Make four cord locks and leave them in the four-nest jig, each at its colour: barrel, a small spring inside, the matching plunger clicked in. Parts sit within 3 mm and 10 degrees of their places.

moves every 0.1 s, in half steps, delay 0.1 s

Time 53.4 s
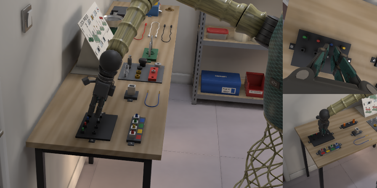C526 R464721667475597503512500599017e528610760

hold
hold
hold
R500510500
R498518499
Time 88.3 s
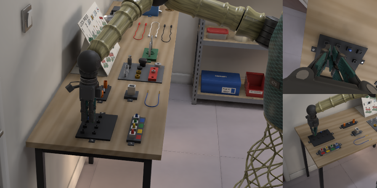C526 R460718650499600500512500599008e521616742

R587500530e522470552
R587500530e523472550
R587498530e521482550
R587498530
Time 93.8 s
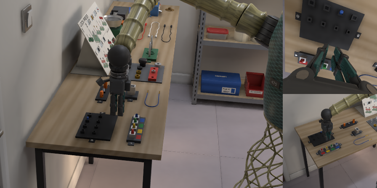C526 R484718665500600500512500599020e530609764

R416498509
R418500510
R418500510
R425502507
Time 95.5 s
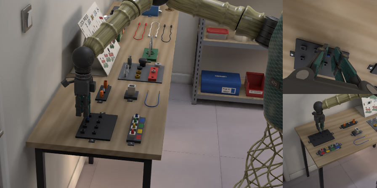C526 R451722668500600500512500599020e523619754

R498518499
R500514500
hold
R502502499
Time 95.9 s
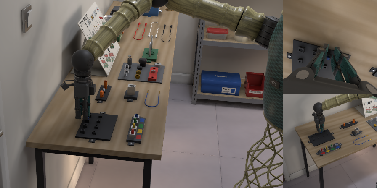C526 R451726668500600500512500599020e523621753

R502500499502500501486
hold
R500498500500500500500
hold
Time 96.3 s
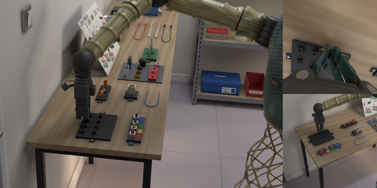C526 R451726668500600500512500599009e523620753

R500500500
R501500498500500500497
hold
hold
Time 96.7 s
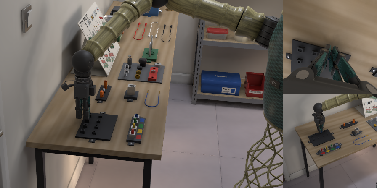C526 R451726668500600500512500599008e523621753

hold
R500488500
R502478499
R515468500
R530464503
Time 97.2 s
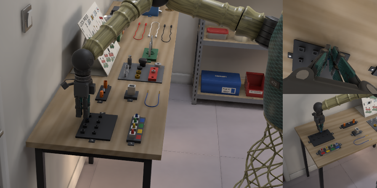C526 R451724668500600500512500599008e523620753

R554470507
R578484510
R595494511
R601498511
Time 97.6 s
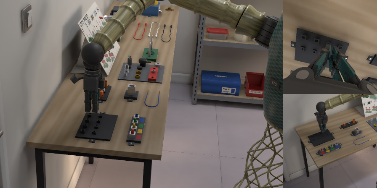C526 R463718670499600500512500599008e527614761

R605500512
R603498511
R595494511
R581492509
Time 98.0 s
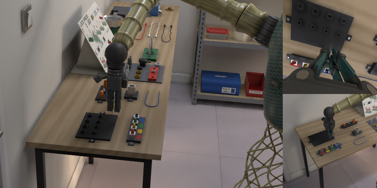C526 R485718673499600500512500599008e533610771

R557492506
R537496502
R516502501
R504506499
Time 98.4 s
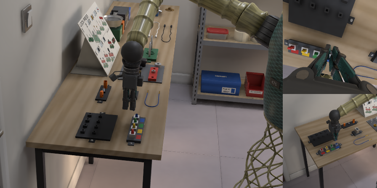C526 R499716674499600500512500599008e536608777

hold
R501502498
hold
R500500500
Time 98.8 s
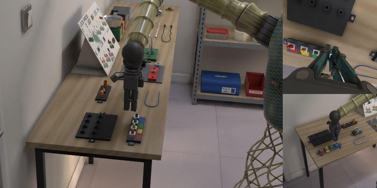C526 R499718674500600500512500599008e536608777

R500500500
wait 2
R507502498
R513506498
R511508499
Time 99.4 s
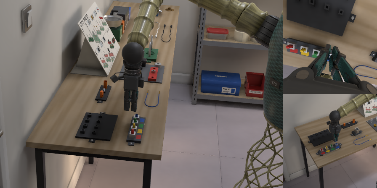C526 R500718674500600500512500599008e536609777

R506510500
R502510499
R501510498
R500510500
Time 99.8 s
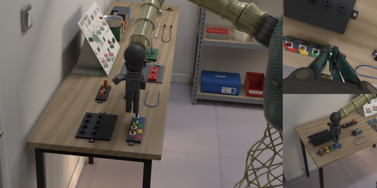C526 R501720674500600500512500599008e536609776

R502510501
hold
R501502498
hold
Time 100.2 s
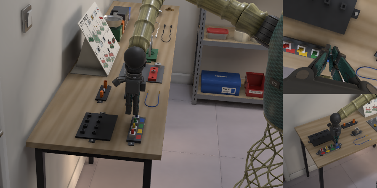C526 R501722674500600500512500599008e535610776

hold
R502508501
R502514501
R500518500
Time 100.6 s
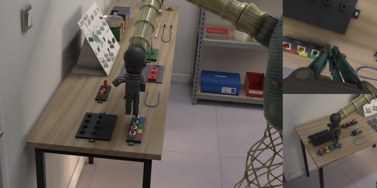C526 R501722674500600500512500599008e535610776

R500524500
R500524500
hold
R498502499500500500500
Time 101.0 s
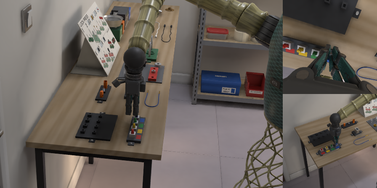C526 R501723674501600500512500599008e535610776

hold
hold
hold
hold
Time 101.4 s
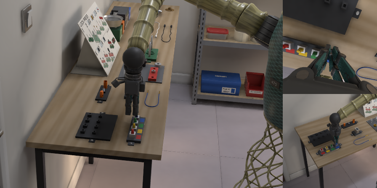C526 R501723674501600500512500599008e535610775

R500502500499500502512
R500502500501500504500
hold
hold
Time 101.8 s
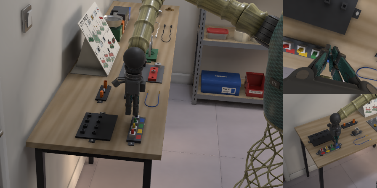C526 R501723674500600500512500599008e535610776

hold
hold
hold
hold
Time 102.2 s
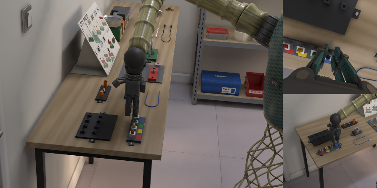C526 R501723674500600500512500599020e535610775

R502488499
R501478498500500500540
R503476490500500500540
R506476479500500500540
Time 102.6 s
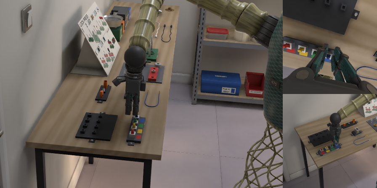C526 R501721674499600500512500599021e535609776

R512462460500500500540
R516446444500500500540
R520442439500500500537
R518446445
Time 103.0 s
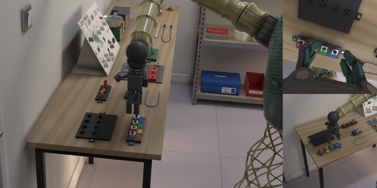C526 R503712666499600500512500599086e535604771

R512460458
R507476475
R503492488
R501500496
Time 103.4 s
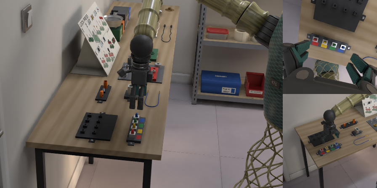C526 R506704657499600500512500599112e534599764

hold
hold
hold
hold
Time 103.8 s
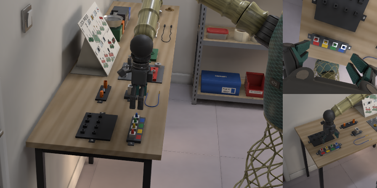C526 R506704656499600500512500599112e534599764

hold
hold
hold
hold
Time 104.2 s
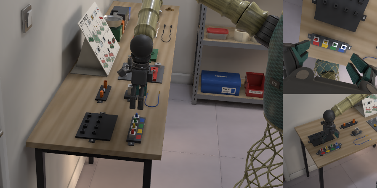C526 R506704656499600500512500599112e534599764

hold
hold
hold
hold
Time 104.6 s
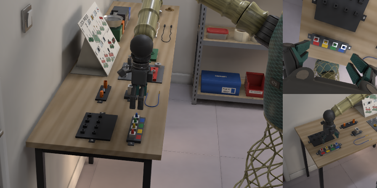C526 R506704656499600500512500599112e534599764

done
